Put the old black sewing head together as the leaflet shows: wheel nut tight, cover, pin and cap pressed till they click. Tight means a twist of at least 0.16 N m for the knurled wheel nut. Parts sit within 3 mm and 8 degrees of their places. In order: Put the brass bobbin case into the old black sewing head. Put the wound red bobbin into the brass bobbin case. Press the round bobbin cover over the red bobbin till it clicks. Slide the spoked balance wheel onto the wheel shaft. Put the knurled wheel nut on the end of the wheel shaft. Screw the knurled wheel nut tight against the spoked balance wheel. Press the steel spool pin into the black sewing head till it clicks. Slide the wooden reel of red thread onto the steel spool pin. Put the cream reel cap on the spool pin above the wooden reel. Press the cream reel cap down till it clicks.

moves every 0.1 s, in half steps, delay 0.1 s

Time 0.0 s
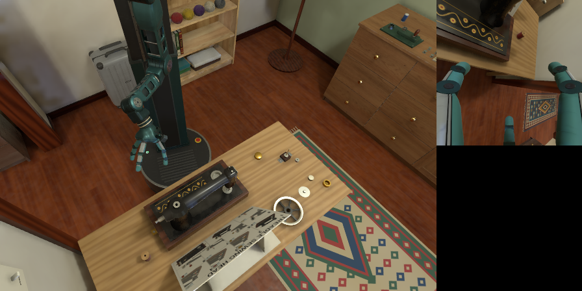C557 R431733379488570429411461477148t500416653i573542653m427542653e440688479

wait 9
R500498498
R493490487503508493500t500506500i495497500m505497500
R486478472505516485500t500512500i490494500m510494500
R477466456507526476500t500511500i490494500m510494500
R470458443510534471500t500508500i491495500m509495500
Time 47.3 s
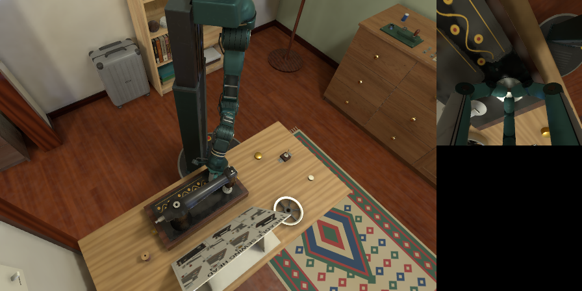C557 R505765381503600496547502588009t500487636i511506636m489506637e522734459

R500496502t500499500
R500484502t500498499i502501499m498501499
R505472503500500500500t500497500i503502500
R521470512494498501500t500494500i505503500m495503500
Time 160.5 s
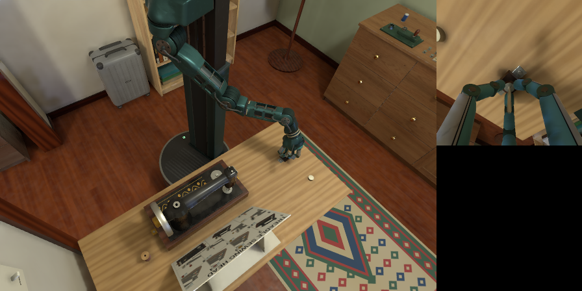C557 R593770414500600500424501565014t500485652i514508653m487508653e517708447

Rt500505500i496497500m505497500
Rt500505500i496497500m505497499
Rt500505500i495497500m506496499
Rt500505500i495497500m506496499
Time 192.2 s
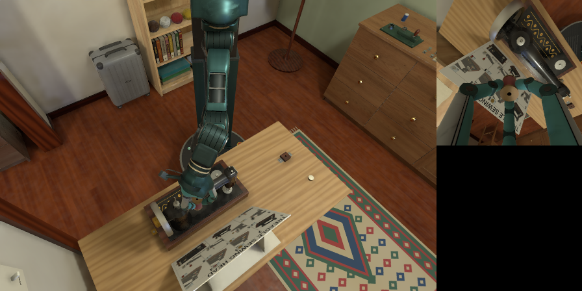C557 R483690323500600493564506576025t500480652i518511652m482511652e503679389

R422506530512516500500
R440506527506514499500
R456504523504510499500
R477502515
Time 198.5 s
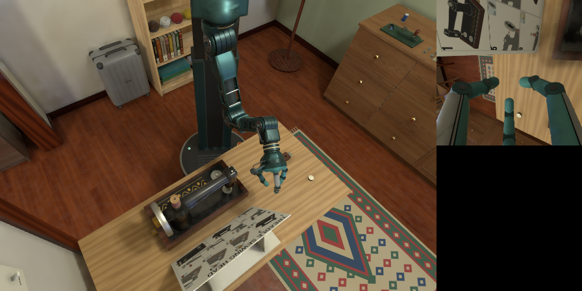C557 R565731356520590461491541591043t500470652i526515652m474515652e529728440

R592554540505476503500
R592556540507476505500
R588558541509474506500
R586558542510476508500
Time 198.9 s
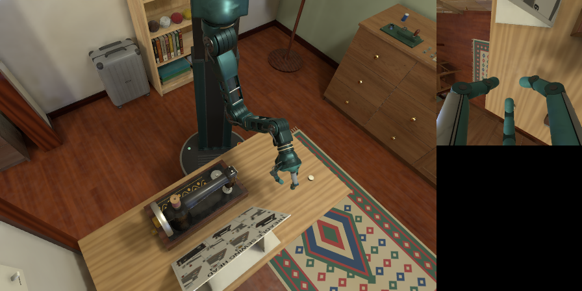C557 R584743365523592468474537589043t500470652i526515652m474515652e533728443

R585558544508476509500
R585558544507476507500
R581560547507478507500
R575560546505478505500
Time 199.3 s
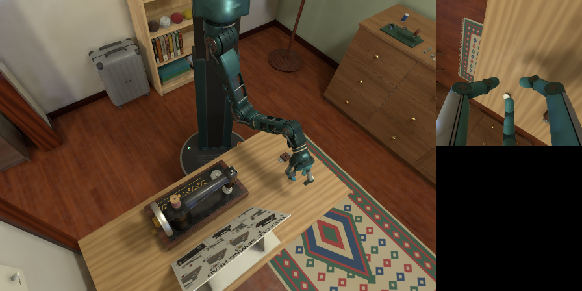C557 R602754375522595478457530585043t500470652i526515652m474515652e538727444

R566556544503480504500
R555550540502482502500
R541540530502486500500
R527530521502490498500
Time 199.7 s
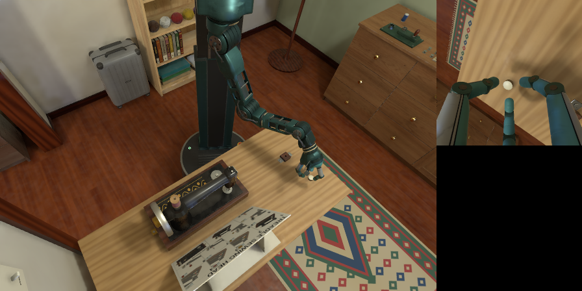C557 R616765385521596483444527579043t500470652i526515652m474515652e542726446

R515518511
hold
hold
hold
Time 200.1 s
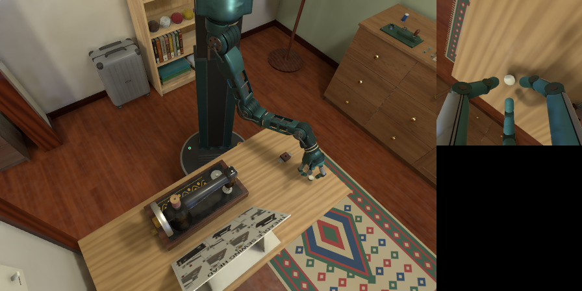C557 R618767387523596484442527577043t500470652i526515652m474515652e542726446

hold
hold
R501506494
hold
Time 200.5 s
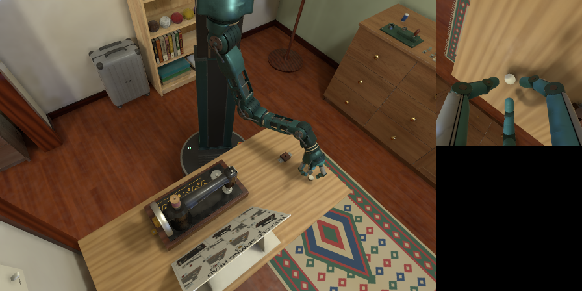C557 R618767388523596483442527577043t500470652i526515652m474515652e542726446

R501506496
hold
hold
hold
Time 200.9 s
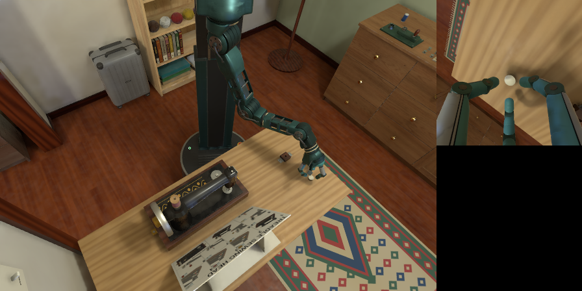C557 R618768387523596484442527577043t500470652i526515652m474515652e542726446

hold
hold
hold
hold
R505508495506502509500
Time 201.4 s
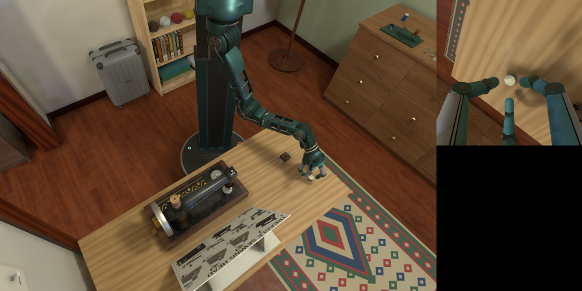C557 R618768387523596484442527577043t500470652i526515652m474515652e542726446

R509514492514504518500t500503499i495497498m505497498
R512518487519506523500t500501500i499499500m501499500
R512524487520508527500t500502499i497498499m503498499
R510528490517508523500t500508498i491495497m510494497
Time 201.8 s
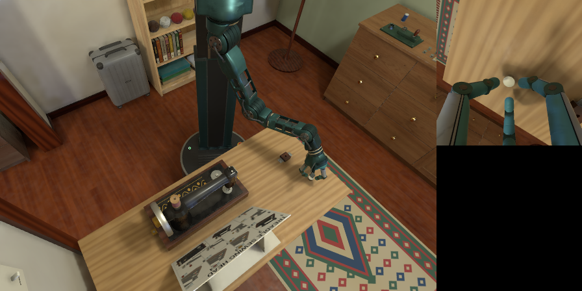C557 R619770386510599493443512581039t500472652i524514651m476514651e551718440

R509530494511506516500t500499501i501500501m500500501
R505528495506502507500t500504499i495497498m505497498
R503524495t500497501i505503502m495503502
R502516498500500500500t500498501
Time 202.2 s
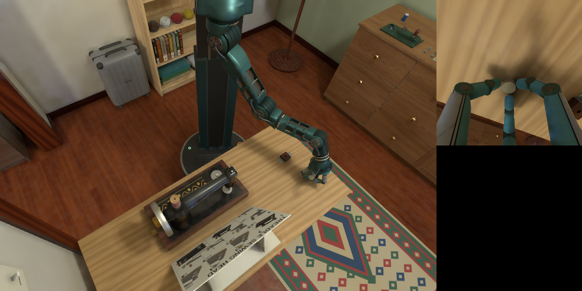C557 R620775386500600500445500583029t500475651i519511650m481511650e557713436

hold
hold
R502506498
Rt500502500i499499500m501499500
Rt500504500i497498500m503498500
